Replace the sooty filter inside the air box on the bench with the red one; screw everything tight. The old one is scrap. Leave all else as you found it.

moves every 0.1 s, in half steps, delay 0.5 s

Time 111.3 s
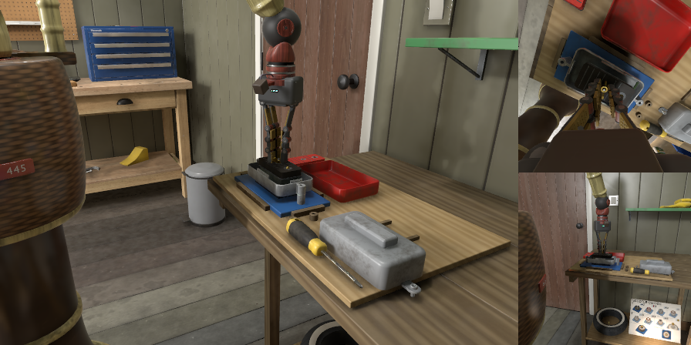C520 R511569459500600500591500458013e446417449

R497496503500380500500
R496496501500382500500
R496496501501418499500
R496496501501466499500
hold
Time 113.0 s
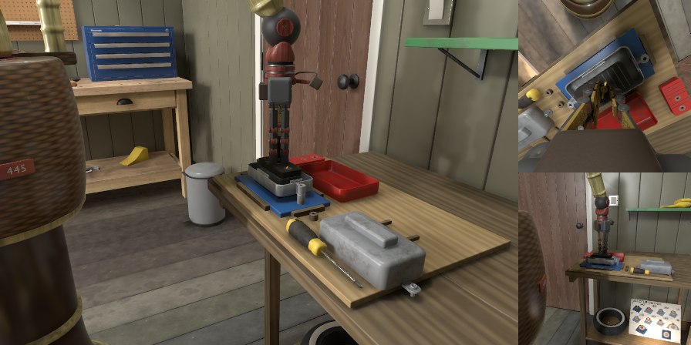C520 R511569459500600500507500600022e446416449

R497496500500564500500
R497496500500602500500
R499496499500618500500
R497496500500620500500
R497496500500622500500
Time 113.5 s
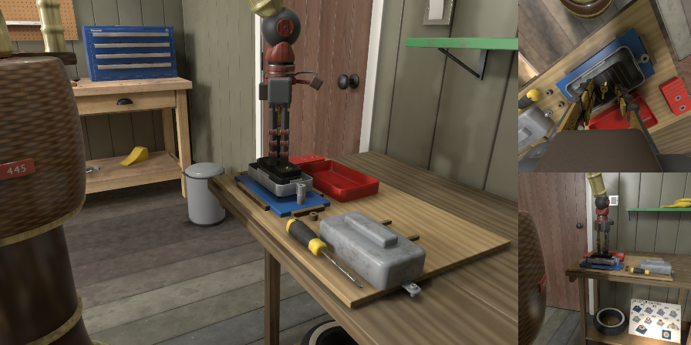C520 R511569459500600500507500600042e446416449

R497496500500622500500
R499496499500620500500
R497496497500620500500
R496496498500620500500
R497496500500620500500
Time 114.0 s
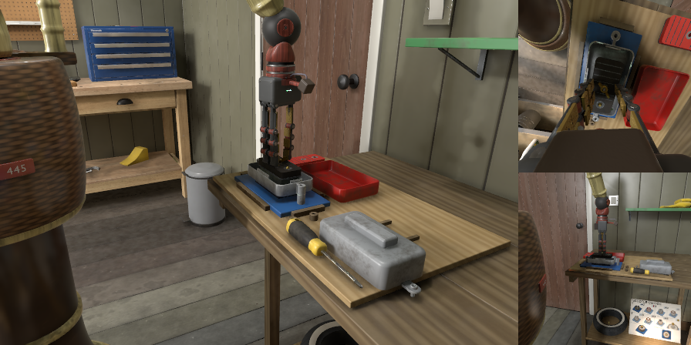C520 R511569459500600500581500559042e446416449

R497496500499620501500
R497496500500620500500
R497496500500620500500
R496494498500620500500
R497496500500622500500
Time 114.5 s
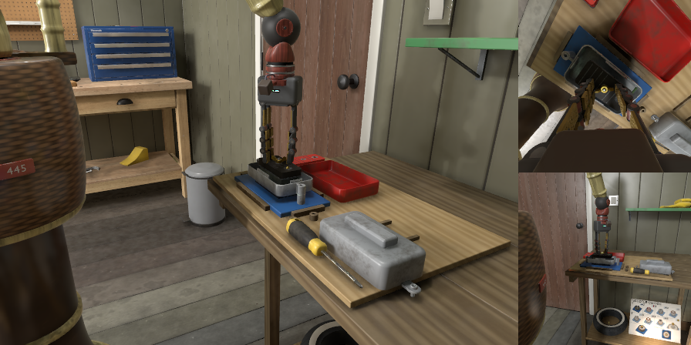C520 R511569459500600500588500453042e446416449

R497496500500622500500
R496496501500620500500
R496496501500620500500
R496496501500620500500
R497496500500620500500
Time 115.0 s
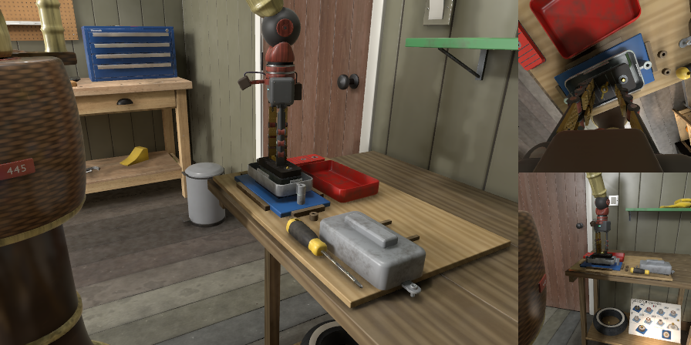C520 R511569459500600500496500400042e446416449

R497496500500620500500
R497496500500620500500
R497496500500620500500
R497496500500620500500
R497496500499622499500
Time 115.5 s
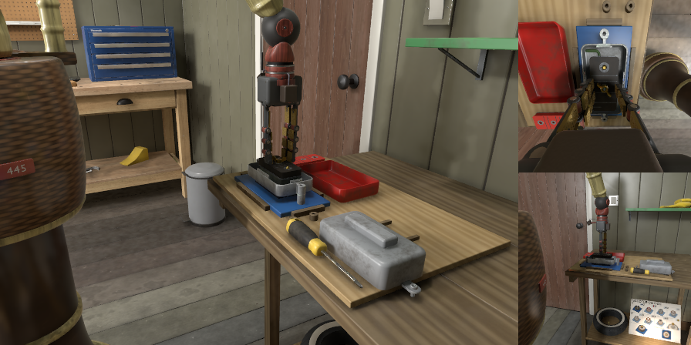C520 R511569459500600500408500460042e446416449

R499496501499602499500
R497496503500556500500
hold
hold
R497496500500500500469
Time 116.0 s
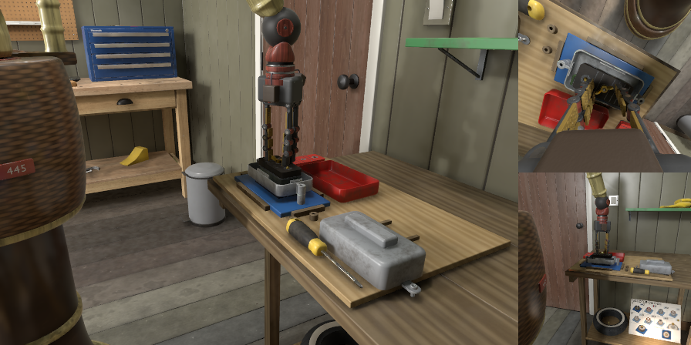C520 R511569459500600500424499565042e446416449

hold
hold
hold
hold
hold
R496496498
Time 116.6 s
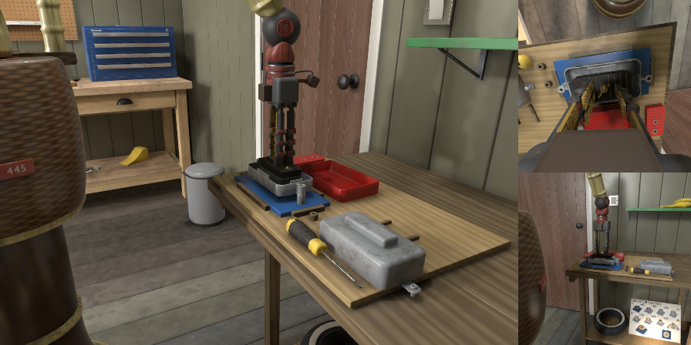C520 R511569459500600500463500593042e446416449

Re499512501
R496496501500496500500
R496494501501458499500
R494494500501412499500
R494494500499386499500
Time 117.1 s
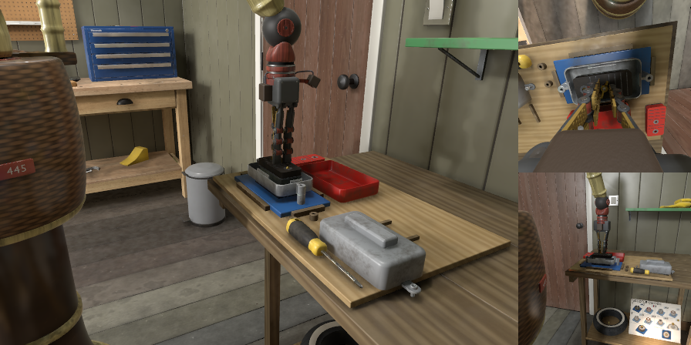C520 R511569459500600500463500593014e446416449

R496494498499380499500
R496494498500380500500
R496494498500380500500
R496494498500378500500
R497496497500378500500
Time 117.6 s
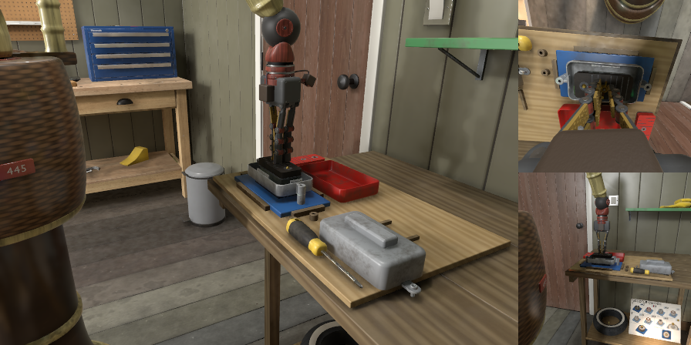C520 R511569459500600500436500577013e446416449

R497496497500380500500
R499496499500380500500
R499494499500380500500
R499494499500378500500
R499494499500378500500
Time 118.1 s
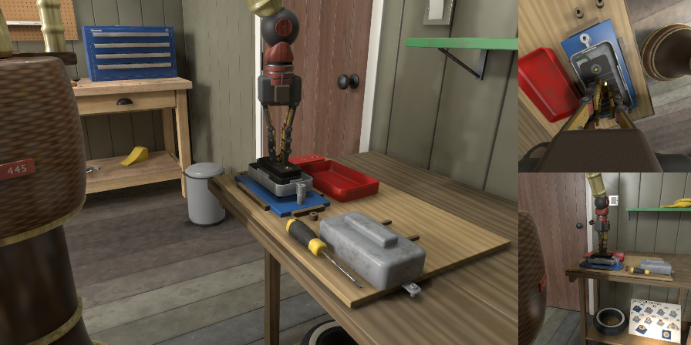C520 R511569459500600500403500476013e446416449

R499494499499380499500
R500494500499380499500
R500494500500378500500
R500494500500378500500
R500496500500380500500
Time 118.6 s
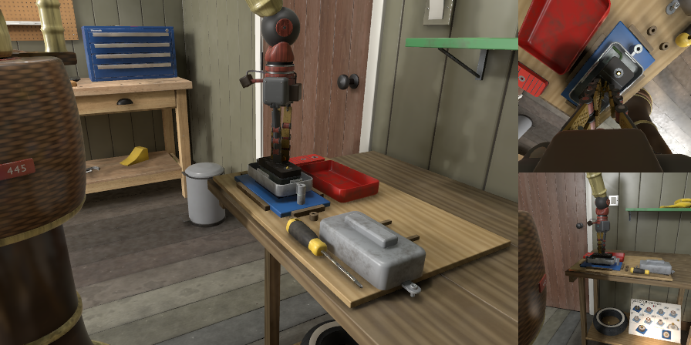C520 R511569459500600500480500402013e446416448

R499496501500380497500
R499496501500380497500
R499496501500378500500
R499496501500378500500
R499494501499380499500
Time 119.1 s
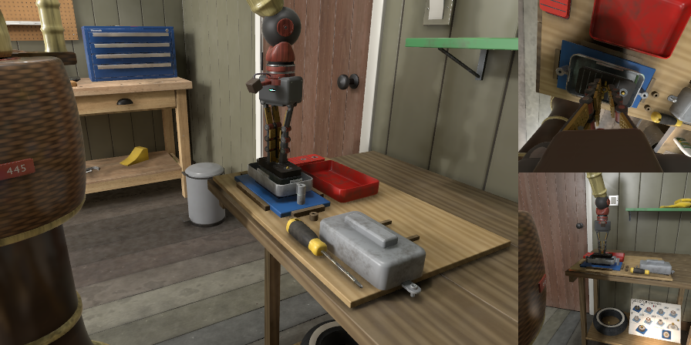C520 R511569459500600500580500439013e446416449

R497494503500380497500
R497494503501380499500
R496496501500382500500
R496496501500418500500
hold
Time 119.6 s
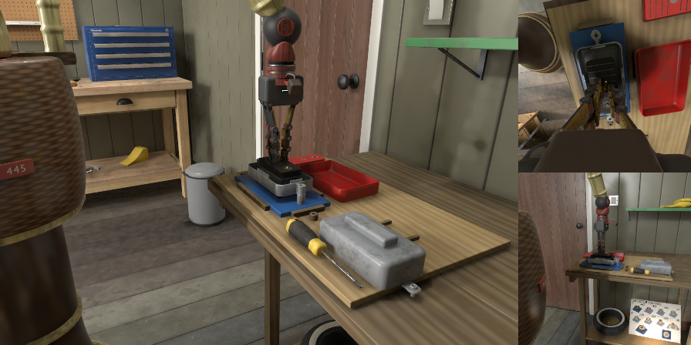C520 R511569459499600500589500545013e446416449

R497496500501494499500
hold
hold
R497496500500500500529
R497494500500508500500
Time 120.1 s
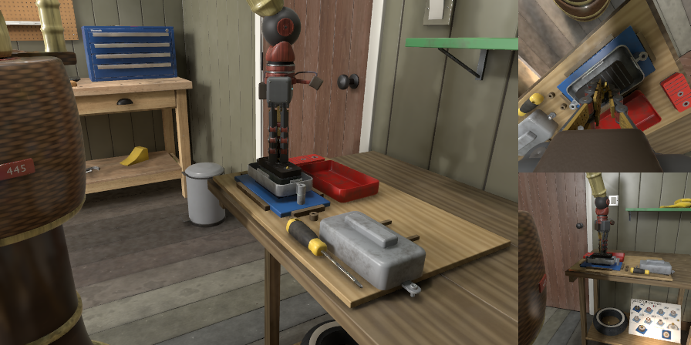C520 R511569459500600500509500600013e446416449

R497494500500550500500
R497494500500596500500
R497496500500618500500
R497498500500620500500
R497498500500620500500
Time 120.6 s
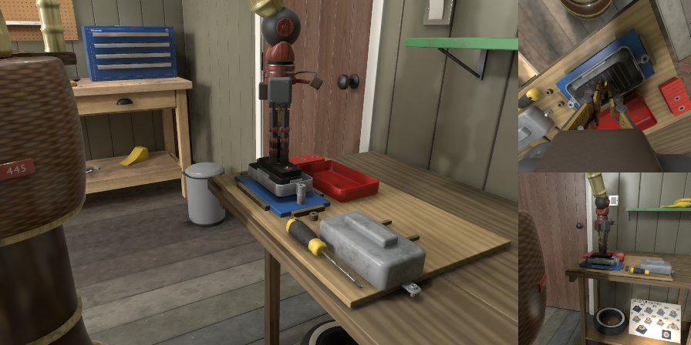C520 R511569459500600500507500600013e446416449

R497496500500620500500
R497496500500620500500
R496496498500620500500
R496496498500622500500
R499496499500622500500
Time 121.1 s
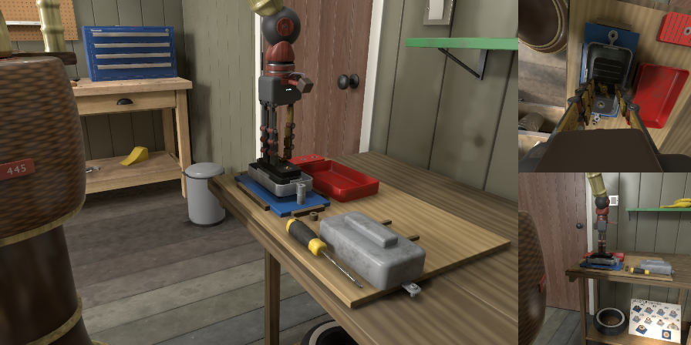C520 R511568459500600500583500555042e446416449

R499496499500620500500
R497496500500620500500
R494496500500620500500
R496496501500620500500
R497496500500620500500
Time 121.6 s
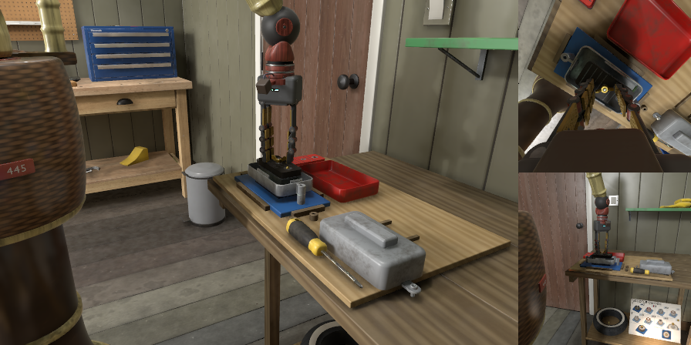C520 R511568459500600500586500449042e446416449

R497496500500620500500
R496496498500622500500
R497496500500622500500
R497494500501620499500
R496496501501620499500
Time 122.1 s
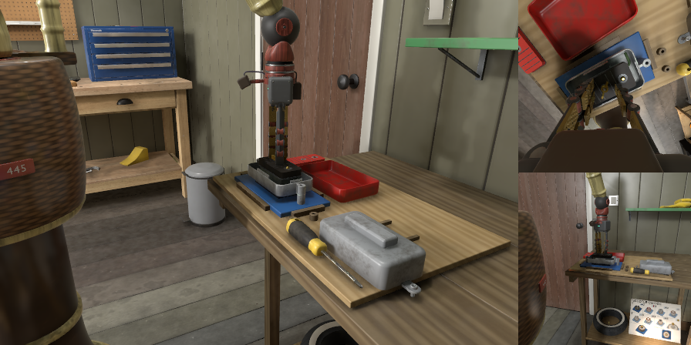C520 R511568459500600500492500400042e446416449

R496496501500620500500
R496496501500620500500
R499496501500620500500
R497496500500620500500
R497496500500620500500
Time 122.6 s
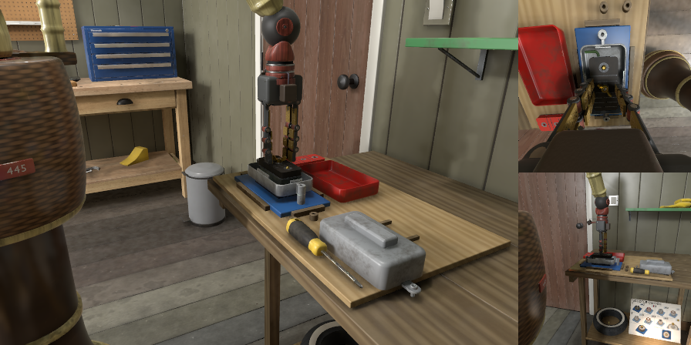C520 R511568459500600500407500464042e446416449

R497496500500614500500
R497496500500572500500
hold
hold
R497496500499500499500
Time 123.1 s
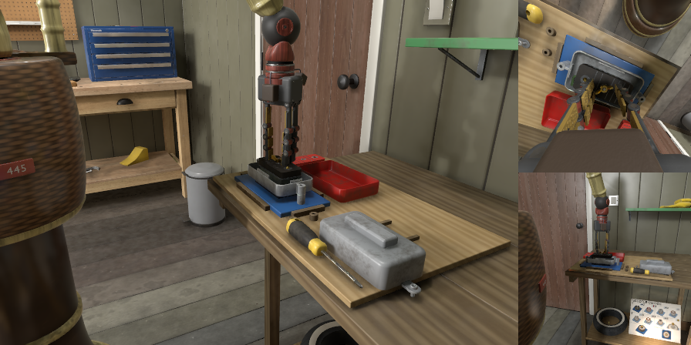C520 R511568459500600500427500569042e446416449

hold
hold
R497496500500500500468
hold
hold
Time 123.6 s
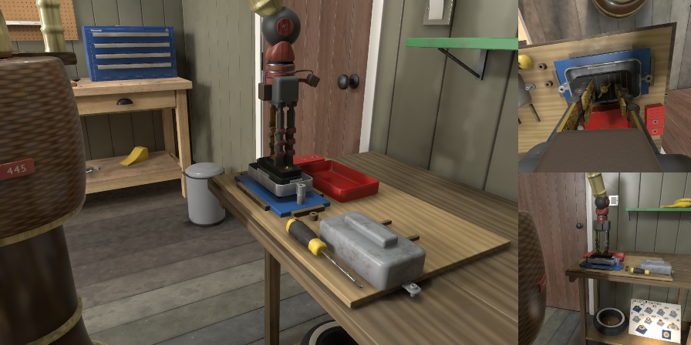C520 R511568459500600500463500593042e446416449

hold
hold
hold
hold
hold
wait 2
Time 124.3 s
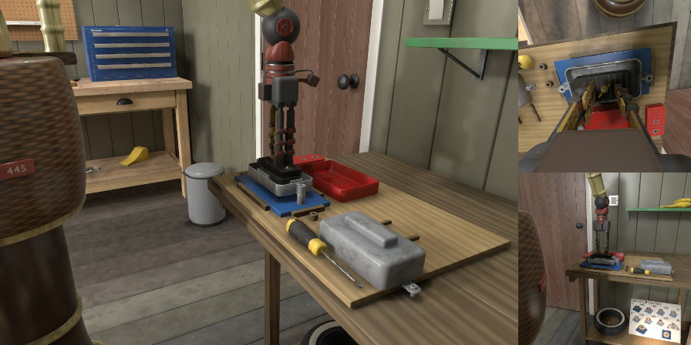C520 R511568459500600499463501593037e446416449

R497494500501492499500
R497494500501450499500
R496494501500404500500
R496494501500384500500
R497494500500380500500
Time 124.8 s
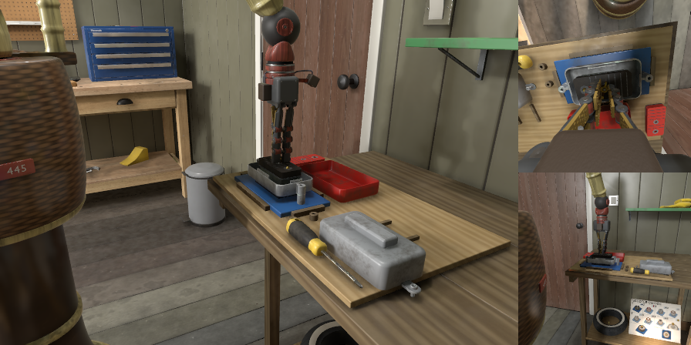C520 R511569459500600499463501593013e446416449

R497494500500378500500
R497494500500378500500
R497494500501380499500
R497494500501380499500
R499494499500380500500
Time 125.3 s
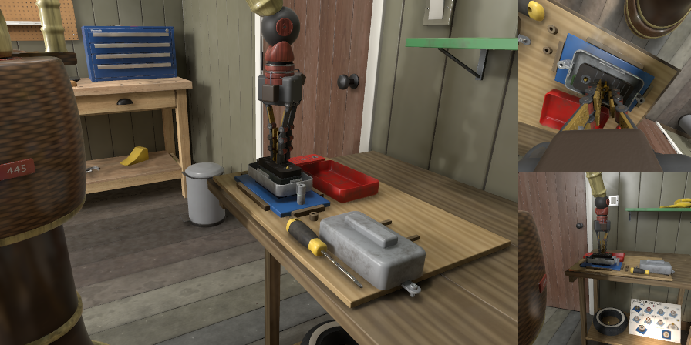C520 R511568459500600500412500548013e446416449

R499494499500378500500
R499494499500378500500
R499494499501380499500
R500494500501380499500
R500494500499380499500
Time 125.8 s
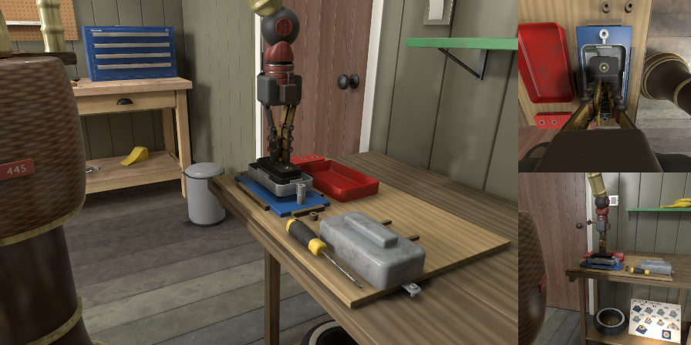C520 R511568459500600500419500442013e446416449

R500494500499378499500
R500494500501378499500
R500494500501380499500
R499494501499380499500
R500494503499378499500
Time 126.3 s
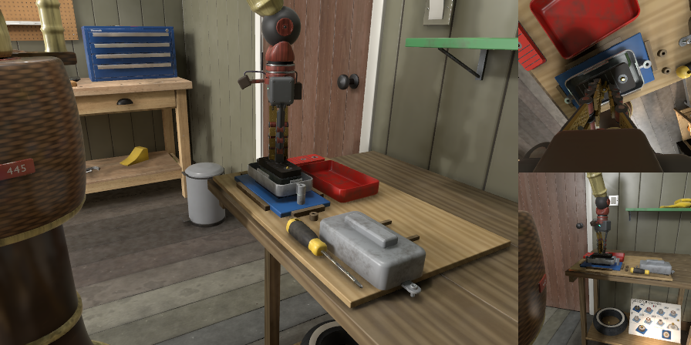C520 R511568459500600500517500401013e446416448

R500494503500378500500
R499494501501380499500
R499494501501380499500
R497494503501380499500
R497494503500378497500
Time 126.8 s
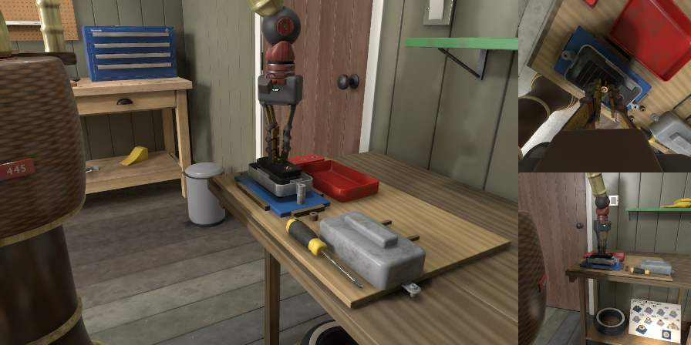C520 R511568459500600500596500473013e446416449

R497494503500378497500
R497494503500388500500
R497496503500430500500
R497496503501474499500
hold
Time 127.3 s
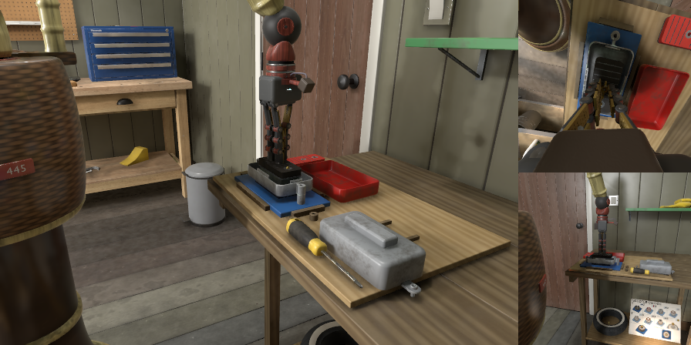C520 R511568459500600500566500575013e446416449

hold
R497496500500500500500
hold
hold
hold
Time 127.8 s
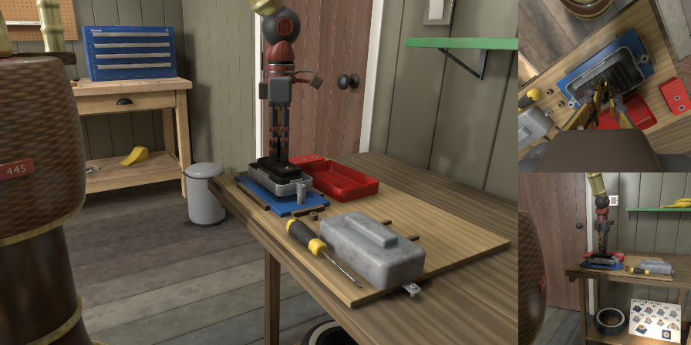C520 R511568459500600500507500600013e446416449

R497496500500500500500
hold
hold
hold
R497496500500500500529
hold
R497496500499502499500
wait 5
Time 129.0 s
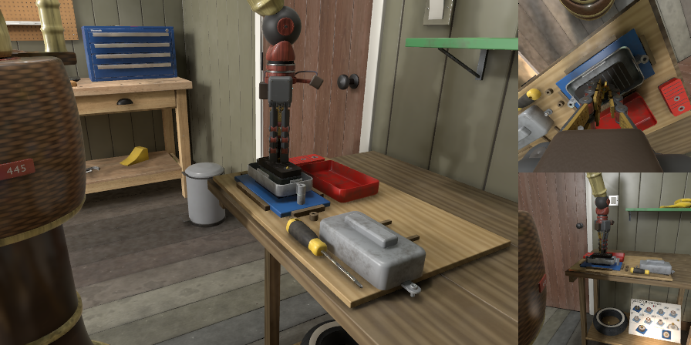C520 R511568459499600500506500600012e446416449

hold
R497496500501532499500
R497496500501580499500
R497496500500610500500
R497496500500618500500
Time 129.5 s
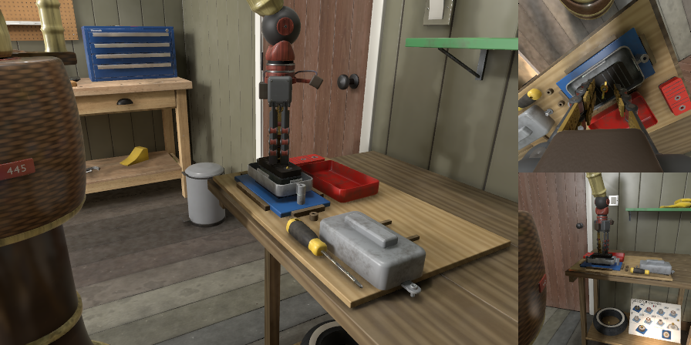C520 R511568459500600500507500600041e446416449

R497496500500620500500
R497496500500620500500
R499496499500620500500
R497496500500622500500
R497496500500622500500
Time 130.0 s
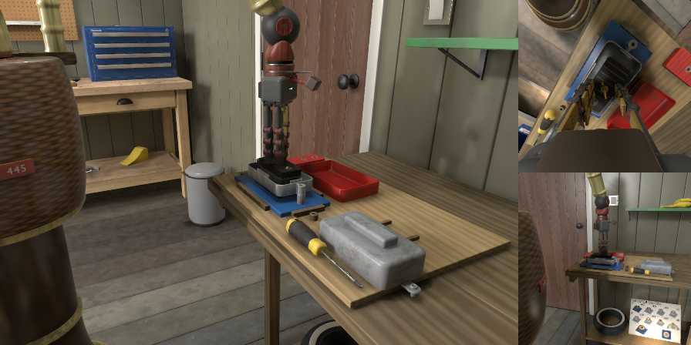C520 R511568459500600500553500585042e446416449

R497496500500620500500
R496496498500620500500
R496496498500620500500
R496496498501620499500
R497496500501620499500
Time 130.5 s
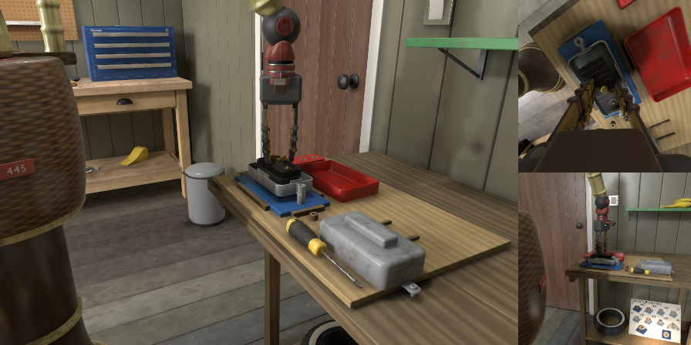C520 R511568459500600500599500489042e446416449

R497496500500620500500
R497496500501620501500
R496496501501620501500
R496496498500622500500
R497496500500622500500
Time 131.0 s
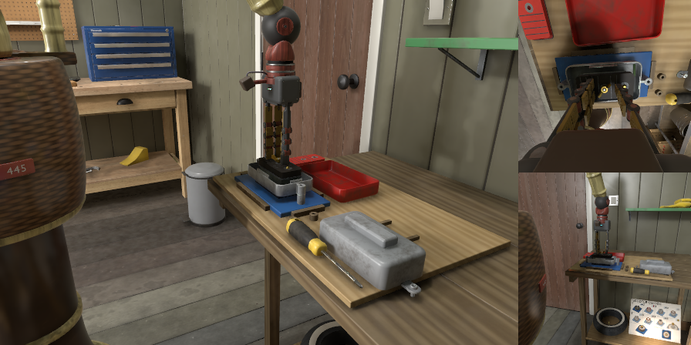C520 R511568459500600500534500406042e446416449

R496496501500620500500
R496496501500620500500
R497496500500620500500
R497496500500620500500
R497496500500620500500
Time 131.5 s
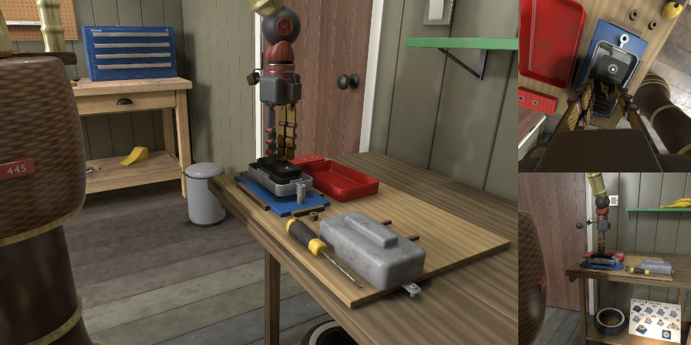C520 R511568459500600500430500429042e446416449

R496496501500620500500
R497496500500620500500
R497496500500590500500
R497496500500542500500
hold
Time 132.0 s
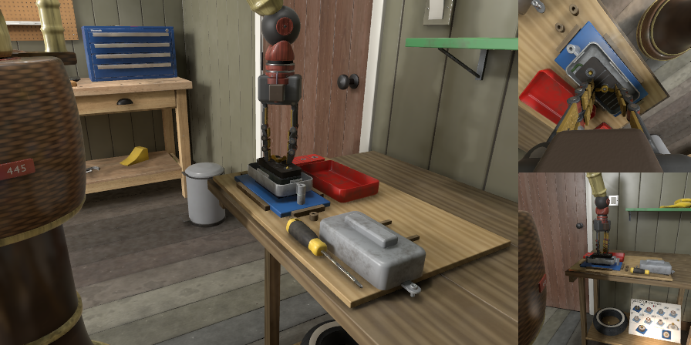C520 R511568459500600500405500532042e446416449

hold
R497496500500498500469
hold
hold
hold
